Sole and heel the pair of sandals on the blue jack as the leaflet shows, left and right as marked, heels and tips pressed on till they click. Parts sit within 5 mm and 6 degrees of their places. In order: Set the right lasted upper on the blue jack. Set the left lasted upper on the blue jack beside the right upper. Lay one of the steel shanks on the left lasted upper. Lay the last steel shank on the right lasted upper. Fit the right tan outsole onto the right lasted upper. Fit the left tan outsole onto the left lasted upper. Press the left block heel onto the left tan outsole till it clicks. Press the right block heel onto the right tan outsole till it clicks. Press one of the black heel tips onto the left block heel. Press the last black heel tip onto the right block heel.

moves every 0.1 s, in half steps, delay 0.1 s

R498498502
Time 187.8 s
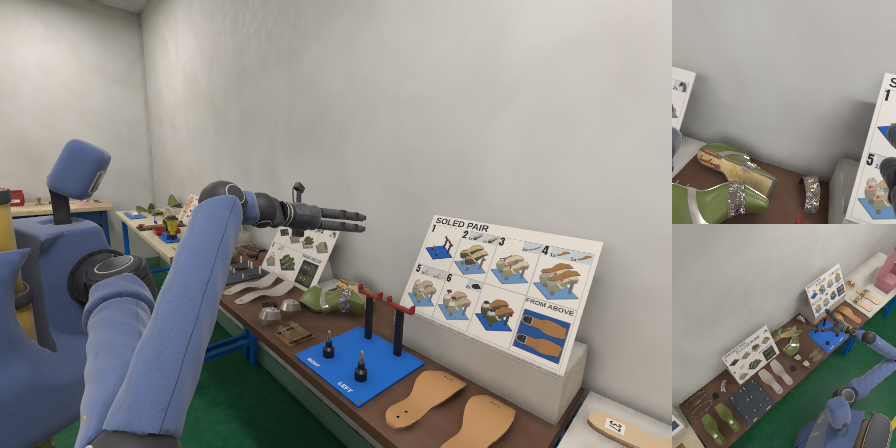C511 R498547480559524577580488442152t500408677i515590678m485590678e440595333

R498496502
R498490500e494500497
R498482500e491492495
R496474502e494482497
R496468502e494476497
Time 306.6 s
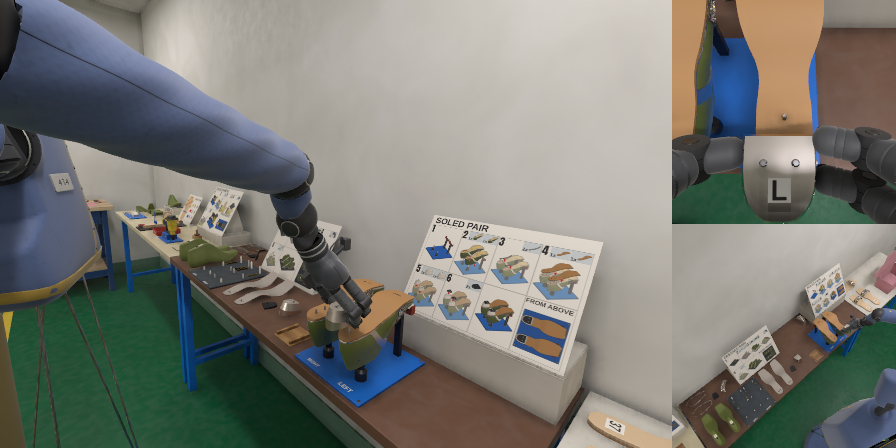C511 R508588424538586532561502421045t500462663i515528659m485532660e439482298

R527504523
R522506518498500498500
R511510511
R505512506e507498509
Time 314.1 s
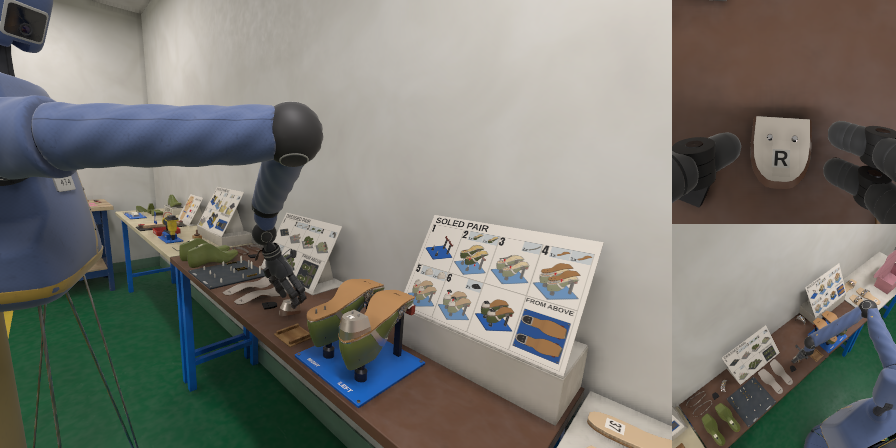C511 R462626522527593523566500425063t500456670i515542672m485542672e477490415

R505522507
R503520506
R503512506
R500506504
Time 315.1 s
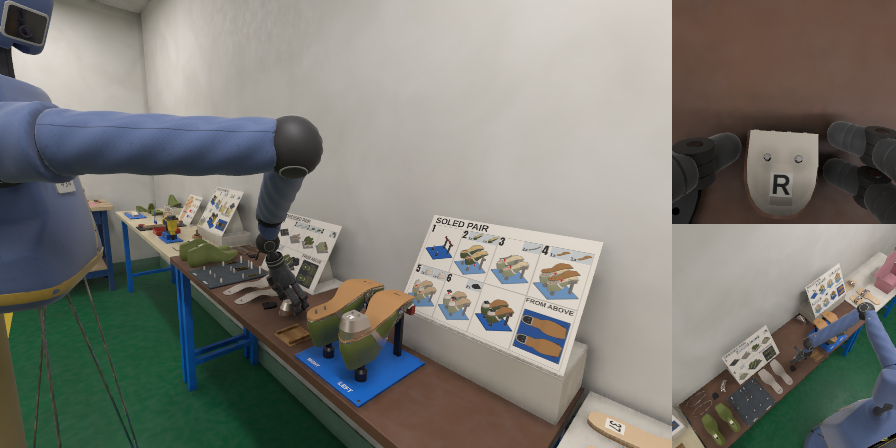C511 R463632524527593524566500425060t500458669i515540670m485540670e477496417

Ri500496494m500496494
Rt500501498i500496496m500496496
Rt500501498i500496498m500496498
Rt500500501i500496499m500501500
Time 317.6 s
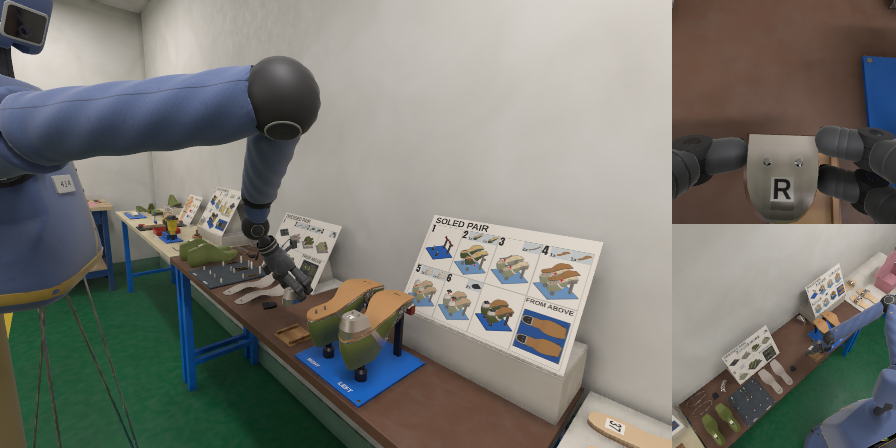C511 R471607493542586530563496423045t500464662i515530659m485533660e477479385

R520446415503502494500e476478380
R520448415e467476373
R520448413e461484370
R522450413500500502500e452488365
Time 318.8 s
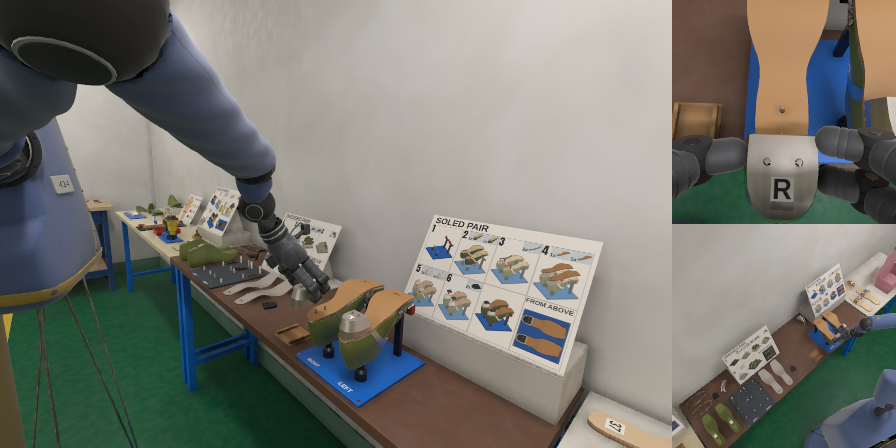C511 R485586444540586531563498422045t500464662i515530659m485533660e452473317

hold
R496496502500500500500
hold
R498496502
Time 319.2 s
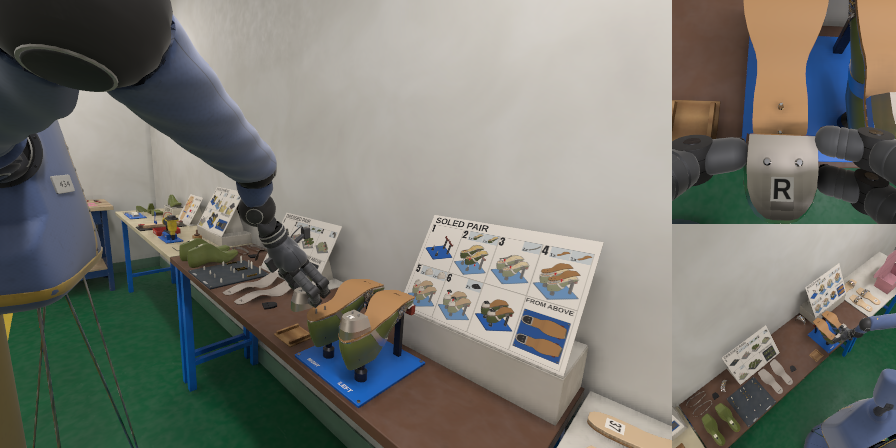C511 R485587444540586531563498422045t500464662i515530659m485533660e452474316

R510496513
R521498524
R527500529500498498500
R529502529t500529483i500476488
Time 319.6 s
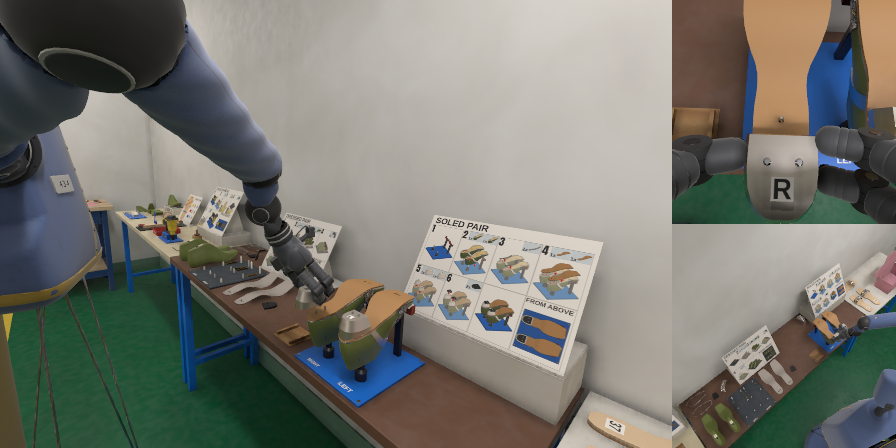C511 R489588448540586531563498423045t500464662i515530659m485533660e455474320

R523506524500500498500
R516508516
R509510509500500498500
R503512506e505508506
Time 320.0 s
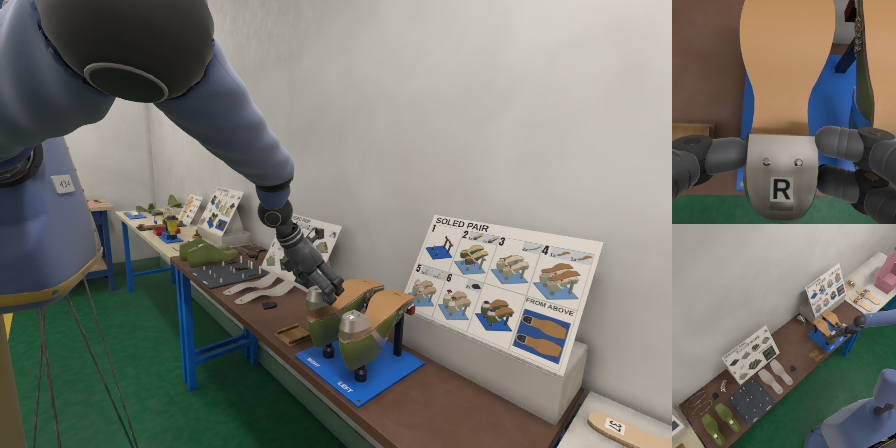C511 R494590452541586530563497423045t500464662i515530659m485533660e458475325

R498514504e502508500
R496512502
R496512500
R498512500
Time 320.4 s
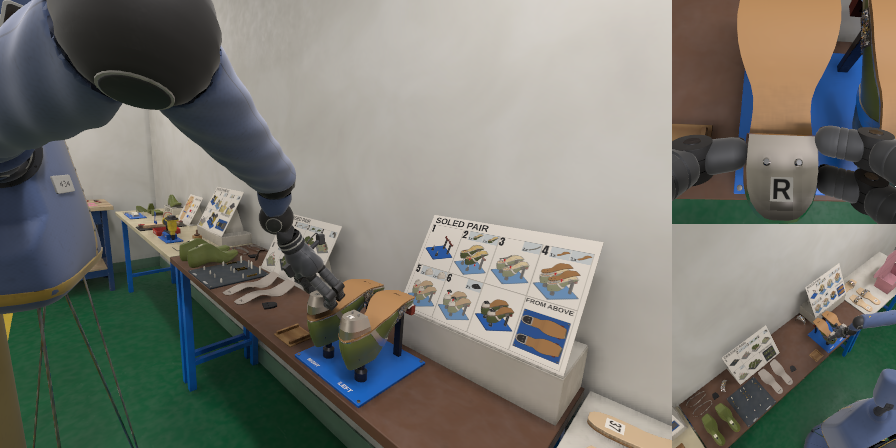C511 R494593452541586531563497423045t500464662i515530659m485533660e458476326

R498512500
R496512502
R496512502
R498514502
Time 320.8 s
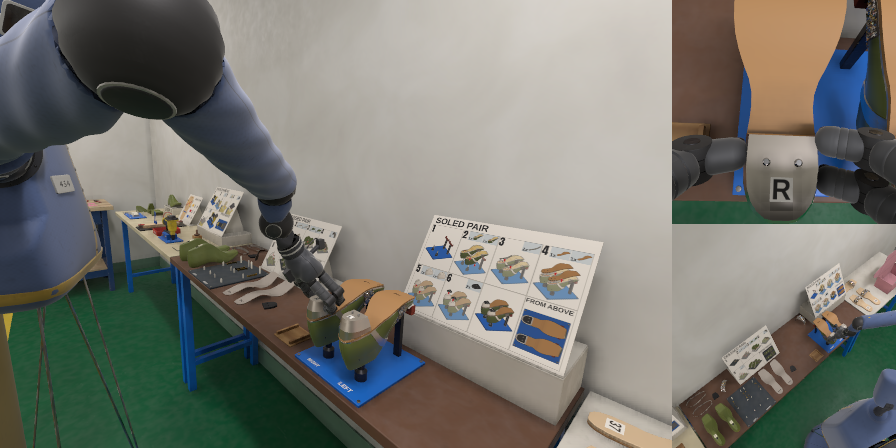C511 R494596452541586531563497423045t500464662i515530659m485533660e459478326

R500518500
R500520500498498500500t500530483i500477491m500478491
R500522500
R498520500
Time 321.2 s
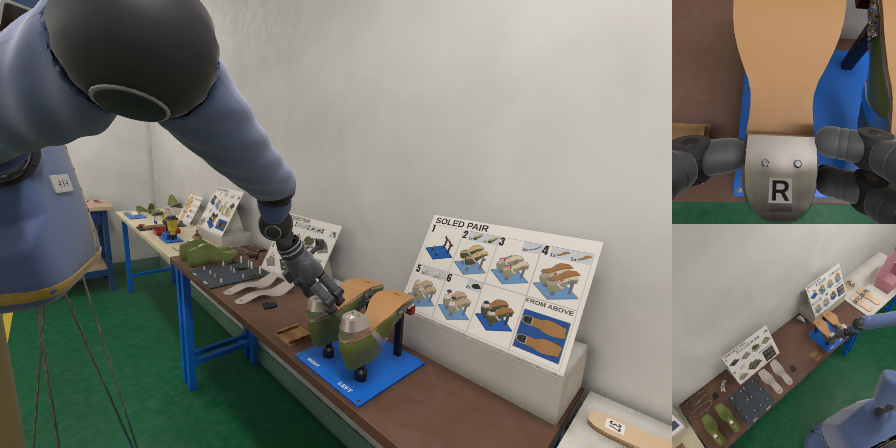C511 R494596452541585532564498423046t500463661i515530658m485533659e459479325

R498512500
R498502500
R498496500
R498492500
hold
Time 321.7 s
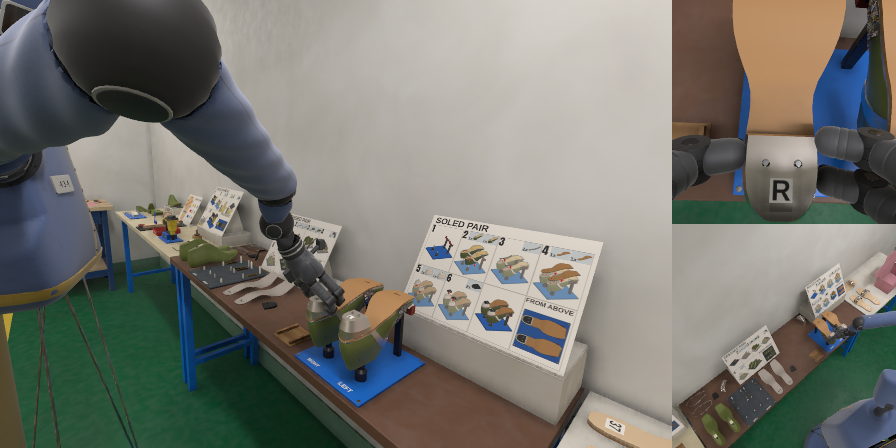C511 R494596452541586531564498423046t500463662i515530659m485533660e459479325

R496492502
hold
hold
hold
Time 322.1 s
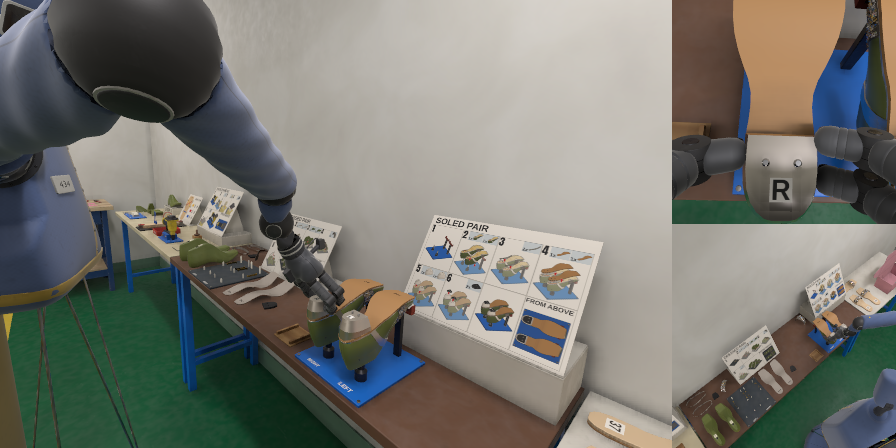C511 R494596452541586531564497423046t500463662i515530659m485532660e459479325

Rt500524488i500483493m500483493
R498496502t500509497i500494498m500494498
Rt500499501i500501500m500501500
Rt500498502i500502500m500502500
Rt500496506i500504500m500503503
Rt500497507i500504502m500504506
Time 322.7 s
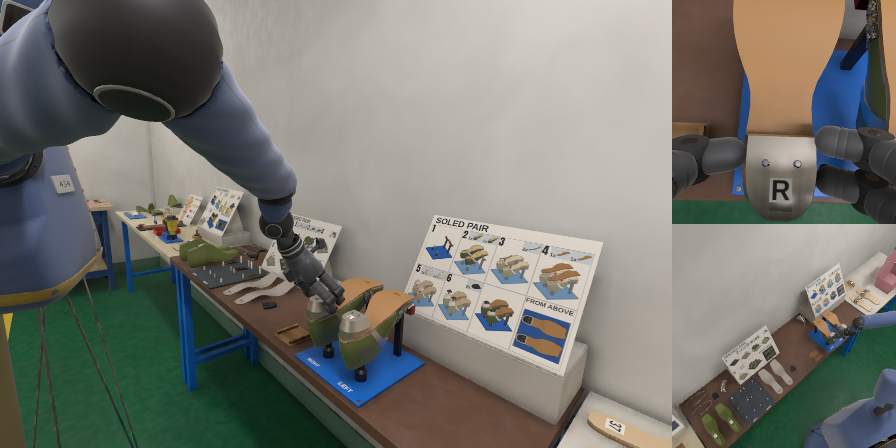C511 R494595452541586531564497423049t500461663i515531659m485534660e459478325

Rt500496508i500510512m500507511
Rt500498503
Rt500499500
Rt500497500
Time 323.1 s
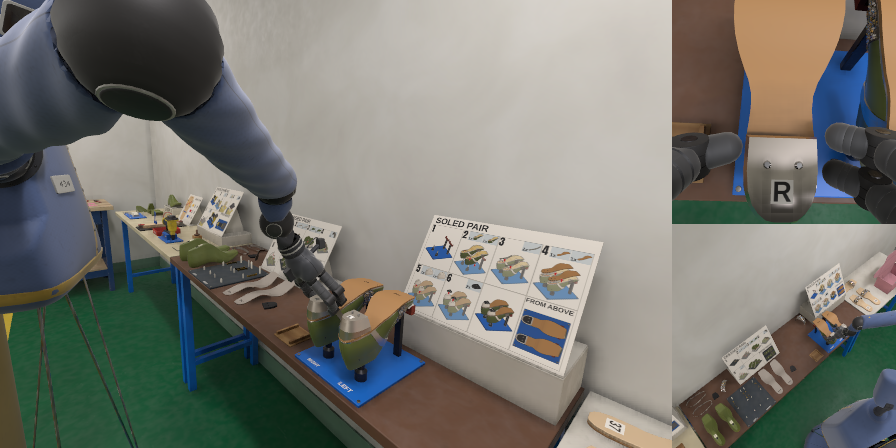C511 R494596452541586531564497423062t500457671i515541670m485542671e459478326

Rt500500499
R492488497e495496494
R485472492e488486485
R477458491e483480478
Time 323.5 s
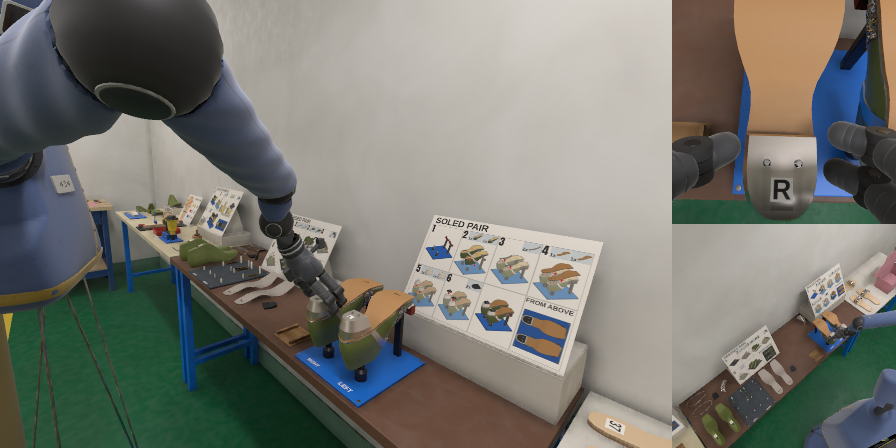C511 R493595452541586531564497423063t500456671i515542671m485542672e459477325

R471450495
R468456516502502500500
R460470541504504498500
R455488564506504497500
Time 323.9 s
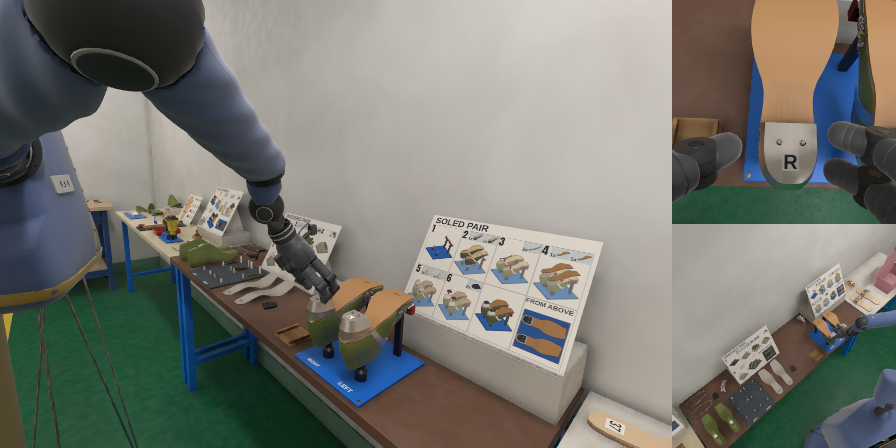C511 R488586452542585532564498423062t500457670i515542671m485542672e457472324

R447502581509504495500e537496576
R444514589511506495500e543502592
R442520589512508497500e544510602
R444526587510508501500e541512610
